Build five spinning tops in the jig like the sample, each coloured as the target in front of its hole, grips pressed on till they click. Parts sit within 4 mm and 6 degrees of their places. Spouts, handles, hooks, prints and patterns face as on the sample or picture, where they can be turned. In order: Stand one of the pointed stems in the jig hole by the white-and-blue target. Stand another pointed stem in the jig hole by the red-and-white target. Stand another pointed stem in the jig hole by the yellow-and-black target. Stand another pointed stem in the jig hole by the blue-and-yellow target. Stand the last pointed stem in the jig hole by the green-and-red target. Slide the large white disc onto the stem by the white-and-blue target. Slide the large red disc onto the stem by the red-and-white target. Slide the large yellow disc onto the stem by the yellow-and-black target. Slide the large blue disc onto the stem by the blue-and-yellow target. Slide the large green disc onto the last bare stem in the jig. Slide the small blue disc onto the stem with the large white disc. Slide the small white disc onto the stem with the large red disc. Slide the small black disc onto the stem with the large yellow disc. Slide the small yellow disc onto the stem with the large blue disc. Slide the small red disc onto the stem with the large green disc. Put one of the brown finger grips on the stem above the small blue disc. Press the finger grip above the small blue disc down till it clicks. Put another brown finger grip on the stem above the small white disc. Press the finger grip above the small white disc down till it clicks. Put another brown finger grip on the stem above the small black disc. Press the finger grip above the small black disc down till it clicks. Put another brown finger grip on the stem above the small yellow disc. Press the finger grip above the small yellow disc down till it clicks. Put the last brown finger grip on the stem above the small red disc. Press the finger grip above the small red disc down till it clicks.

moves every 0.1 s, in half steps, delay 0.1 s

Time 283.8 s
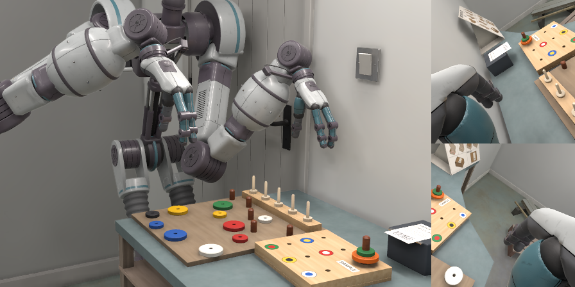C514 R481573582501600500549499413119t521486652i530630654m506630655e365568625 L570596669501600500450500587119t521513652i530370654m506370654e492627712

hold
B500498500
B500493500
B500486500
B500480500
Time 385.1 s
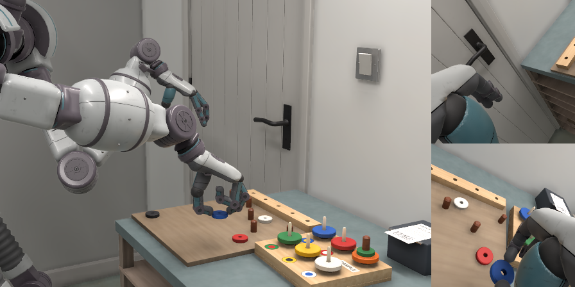C514 R509624581499600501598501519017t524532633i526584635m509555579e396539505 L473596728500600501400500496119t521513652i530370654m506370654e398627678

R582482439498520498500
R582484439498522498500e537496517
R582486437498520500500
R584488437498520500500
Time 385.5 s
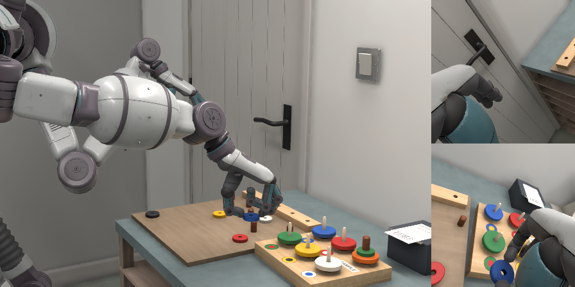C514 R527620567499600501600501505017t524532633i526584635m509555579e403539508 L473596728500600501400500496119t521513652i530370654m506370654e398627678

R582490437498520498500
R582492437498520498500
R584494437498520498500
R584498439498520498500
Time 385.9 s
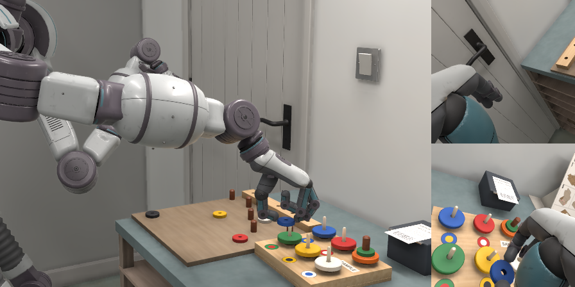C514 R545618553499600501599501490017t524532633i526584635m509555579e413540514 L473596728500600501400500496119t521513652i530370654m506370654e398627678

R578504443498520498500e553504538
R570510447498518498500
R549516462496512498500
R529520477496508498500
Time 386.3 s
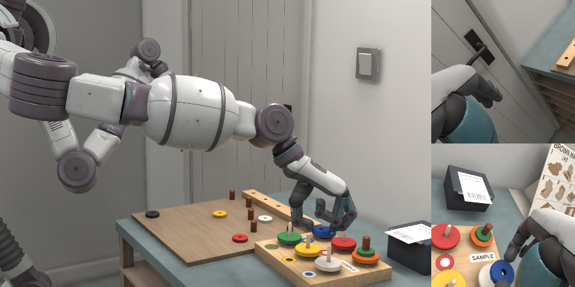C514 R561619541499600501597501476017t524532633i526584635m509555579e424541522 L473596728500600501400500496119t521513652i530370654m506370654e398626678

R512514490
hold
hold
hold
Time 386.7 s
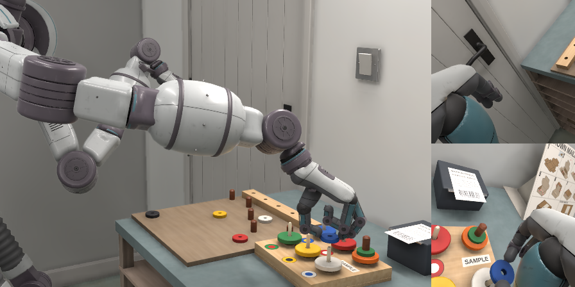C514 R564621540500600500597500474017t524532633i526584635m509555579e428543525 L473596728500600501400500496119t521513652i530370654m506370654e398627678

R500512500
R500520500
R500524502
R500520500
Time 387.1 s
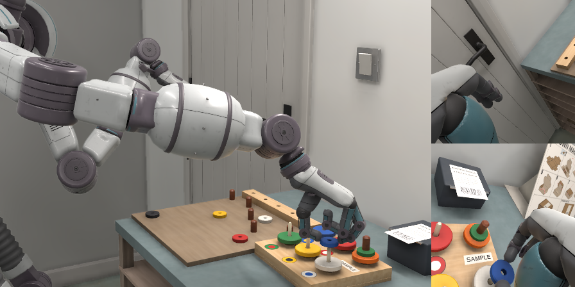C514 R564624540500600500597500474017t524532633i526584635m509555579e428544525 L473596728500600501400500496119t521513652i530370654m506370654e398627678

R500526500
R500530500
R500532500
R500526500t501504499i500495498m500501500
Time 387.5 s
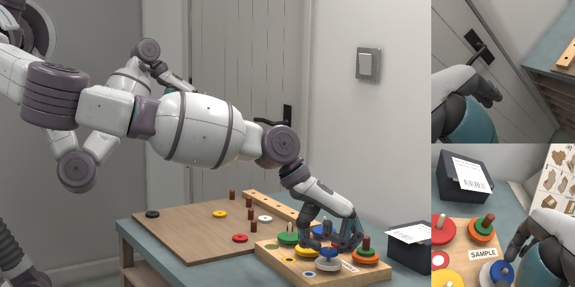C514 R564630540500600500597500474017t524532633i526584635m509555579e429546527 L473596728500600501400500496119t521513652i530370654m506370654e398627678

R500516500t500501500i500498500
R500506500t500499500i500501500m500499500
Rm500499500
Rt500499500i500502500
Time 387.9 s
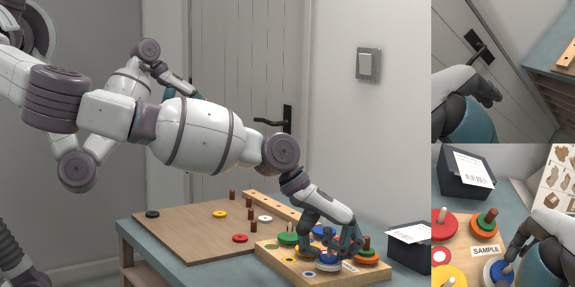C514 R564633540500600500597500474018t524532633i526584635m509555579e429548527 L473596728500600501400500496119t521513652i530370654m506370654e398626678

Rt500498500i500502500m500500504
Rm500500507
R500498500t500499500m500501509
R500486500m500500508
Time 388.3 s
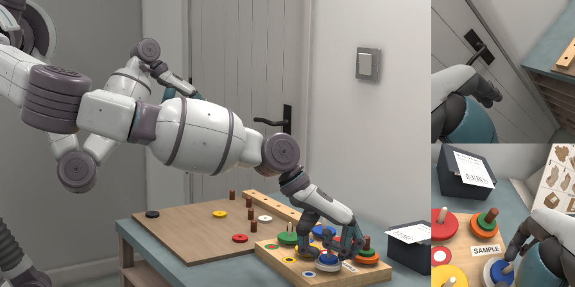C514 R564633540500600500597500474020t524530633i526586635m509554584e429548527 L473596728500600501400500496119t521513652i530370654m506370654e398627678

R500470502m500500506
R496452512500502500500m500500504
R491442528500508500500
R482456557500516500500
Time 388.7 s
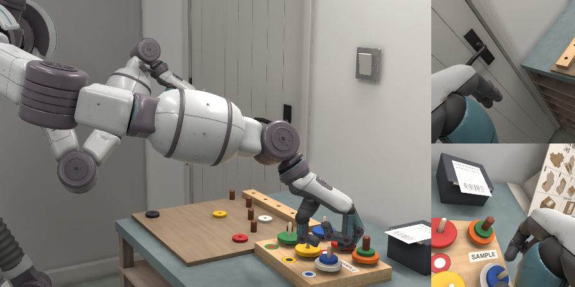C514 R563625542500600500596500473020t524530633i526586635m509555592e428545526 L473596728500600501400500496119t521513652i530370654m506370654e398627678

R471480585500520502500
R468496597500524502500m500500501e512492508
R468502599500526500500
R468508599500524500500
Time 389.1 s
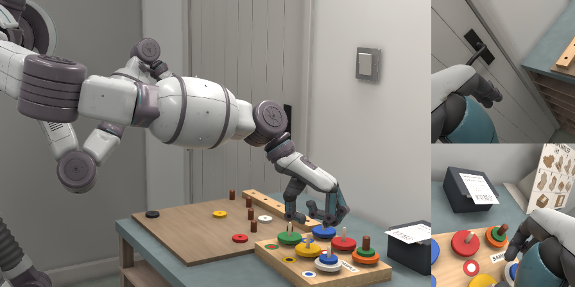C514 R557621559501600500590500457020t524530633i526586635m509555593e428542525 L473596728500600501400500496119t521513652i530370654m506370654e398627678

R466512597500524502500
R468512597500526502500
R468514599498526502500
R468516599498524502500
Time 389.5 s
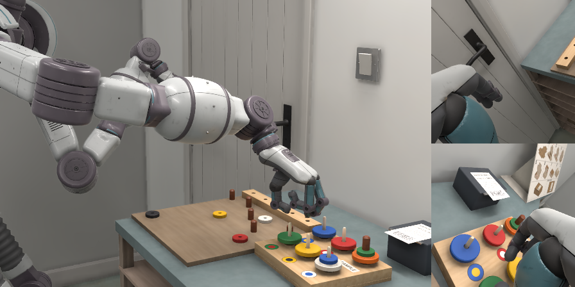C514 R550623580501600500581500441020t524530633i526586635m509555593e433544530 L473596728500600501400500496119t521513652i530370654m506370654e398627678

R468518597500524502500
R468520597500524502500e544514554
R468522597500524502500
R468524597498524502500
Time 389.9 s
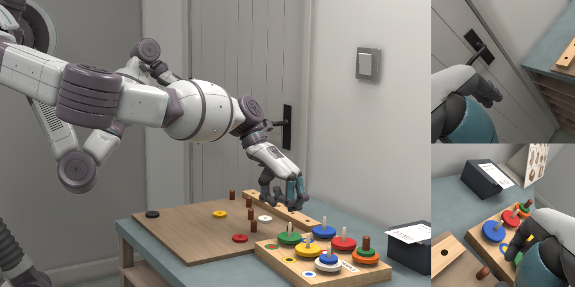C514 R543626601501600500569500427020t524530633i526586635m509555593e442548540 L473596728500600501400500496119t521513652i530370654m506370654e398627678

R468528595498524502500
R471532587500522502500
R475532573500518500500
R484530549500512500500
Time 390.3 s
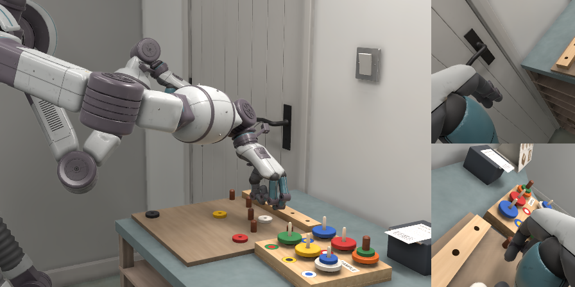C514 R537632621500600500555500416020t524530633i526586635m509555593e450554554 L473596728500600501400500496119t521513652i530370654m506370654e398627678

R491526528500508502500
R496514510
R498506502500500500500
hold
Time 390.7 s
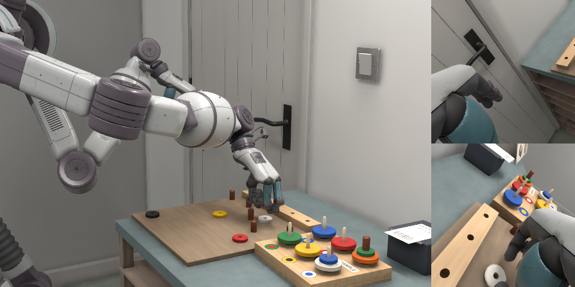C514 R535637626500600500550500414020t524530633i526586635m509555593e453558560 L473596728500600501400500496119t521513652i530370654m506370654e398627678

R500500500
hold
hold
R502512500
R502524500500502500500
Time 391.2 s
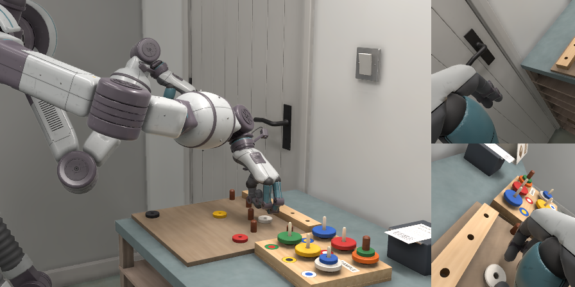C514 R535637626500600500551500414020t524530633i526586635m509555593e453558560 L473596728500600501400500496119t521513652i530370654m506370654e398627678

R502530502
R502524502t500502500i500498500
R500512500t500505500i500495500
R500502500500498500500i500495500
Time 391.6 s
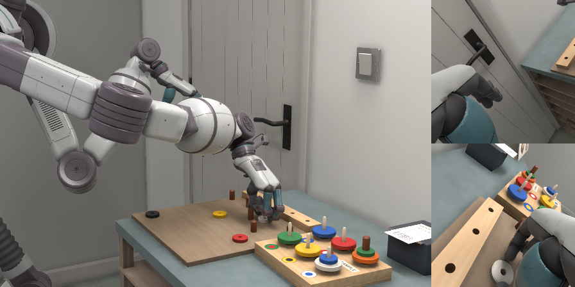C514 R535642626500600500550500413020t524530633i526586635m509555593e453560562 L473596728500600501400500496119t521513652i530370654m506370654e398627678

Rt500502500i500499500
Rt500501499i500498499m500500499
Rt500503498i501496498m500500496
Rt501504498i501494498
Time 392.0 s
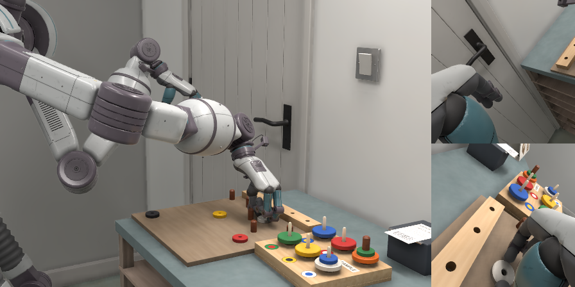C514 R535643626500600500551500414017t524532634i525584636m509555593e453561562 L473596728500600501400500496119t521513652i530370654m506370654e398627678

R500498498i501495498m500500496
R502488496500498500500m500500496
R506474492500496500500t500503499i501496499m500500496
R519462475500490500500i500497499m500500496
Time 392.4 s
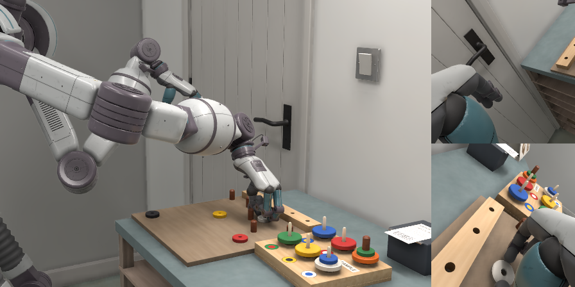C514 R535642626500600500551500414017t525532634i526583635m509555588e453560561 L473596728500600500400500496119t521513652i530370654m506370654e398627678

R532458453500484500500m500500496
R542458436500478500500m500500498
R551458428502472500500
R555462424502470500500
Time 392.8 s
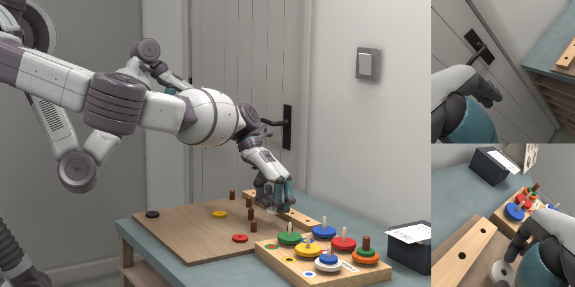C514 R542633617500600500561500421017t525532634i525583635m509555583e450554555 L473596728500600500400500496119t521513652i530370654m506370654e398627678

R555466422500470500500t500504499i501496499m500500499
R555470422500470500500t500505498i501495498m500500498
R557472420502470498500m500501497
R557474420502470498500t500506498i501494498
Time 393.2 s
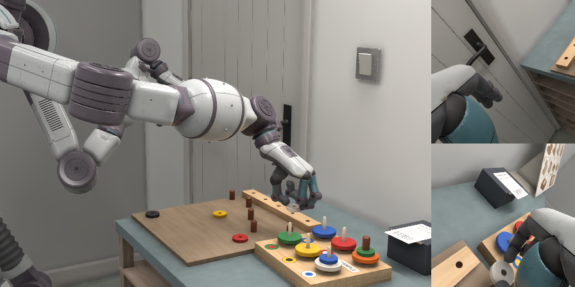C514 R554625600499600499577500436017t524532634i526583635m509555582e446547545 L473596728500600500400500496119t521513652i530370654m506370654e398627678

R557478420502470498500m500501498
R559480418500470498500
R557484420500470498500
R553492426500472498500
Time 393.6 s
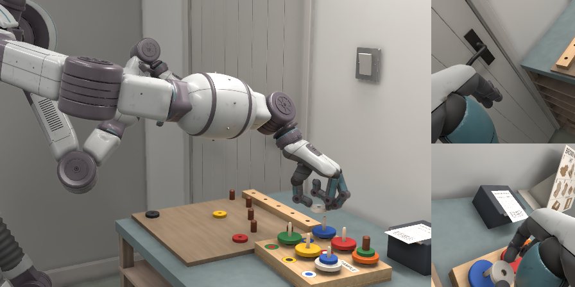C514 R566620583499600500590501455018t524532634i526583636m509556579e442544540 L473596728500600500400500496119t521513652i530370654m506370654e398627678

R546500434502476498500
R534510453502482498500
R519514473500490498500
R508512490
